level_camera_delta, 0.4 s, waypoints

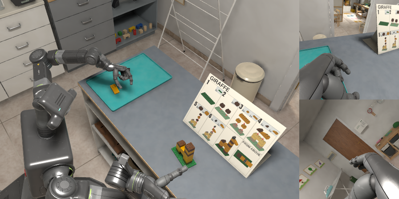R 120 749 335, 97 -6 25, 24 -11 -96, 96, tips 15 -12 123, 21 106 124, 4 106 125, -13 107 122, -28 104 102. L -124 1032 1024, 34 74 -57, -86 0 -51, 29, tips 15 -16 124, 15 -77 126, 6 -43 74, -10 -41 66, -21 -39 59. Base. Camera 1174, 0 75 66, 100 0 0

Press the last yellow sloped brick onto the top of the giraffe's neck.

R499500500500500500500t500500500 L407566615498502499499t500500500m500500500r500500500l500499500 B500500500
